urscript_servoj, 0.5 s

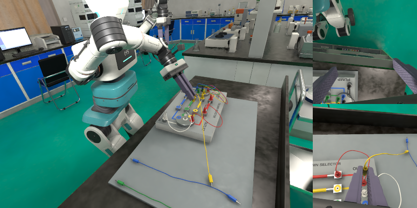R joints 124 23 -114 117 -104 84 115, 506 -133 191, 60 -26 -75, -38 -92 1, 11. L joints 158 73 -112 123 -49 115 -124, 260 320 306, 0 0 -100, 0 100 0, 128. Torso joints 303. Base. Camera 583 -778 558, -31 79 -52, 95 31 -8
servoj([2.1676, 0.3988, -1.9899, 2.0436, -1.8166, 1.4681, 2.0025]) # right
rq_move(234) # right
servoj([2.7516, 1.2708, -1.9499, 2.1473, -0.8494, 2.0060, -2.1650]) # left
rq_move(0) # left
set_torso([0.303])
set_base([0.000, 0.000, 0.0000])

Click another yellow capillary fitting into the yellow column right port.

servoj([2.0237, -0.0349, -2.0819, 1.9216, -1.9944, 1.6052, 2.3997]) # right
rq_move(254) # right
servoj([2.7510, 1.2704, -1.9502, 2.1493, -0.8490, 2.0032, -2.1634]) # left
set_base([0.000, 0.000, -0.0001])
